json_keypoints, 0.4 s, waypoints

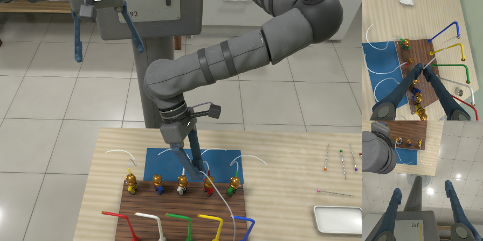R 327 -94 1182, 0 0 -100, 13 -99 0, 124. L 539 90 954, 48 27 -83, 82 -48 32, 3. Camera 898 18 1646, -60 5 -80, 10 100 0
{"right": {"points": [327.1, -93.9, 1301.7, 317.5, -22.5, 1181.7, 336.4, -165.3, 1181.7]}, "left": {"points": [481.2, 57.6, 1053.4, 548.9, 84.7, 957.4, 529.6, 95.9, 949.8]}}

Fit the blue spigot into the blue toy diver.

{"right": {"points": [327.0, -94.0, 1301.7, 317.5, -22.5, 1181.7, 336.4, -165.2, 1181.6]}, "left": {"points": [444.2, -4.4, 1052.6, 508.6, 36.1, 959.3, 490.8, 36.4, 949.3]}}
